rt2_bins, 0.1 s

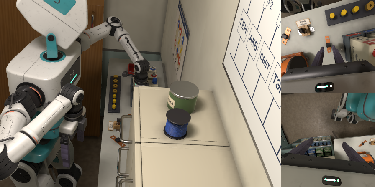R 261 -269 288, 0 0 -100, 0 100 0, 128. L 378 337 67, -1 0 -100, -16 99 0, 36. Base. Camera 626 -1148 1253, -13 80 -59, 97 22 9

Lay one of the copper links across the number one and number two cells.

0 128 128 128 128 128 128 0 128 128 125 128 128 128 184 128 128 128
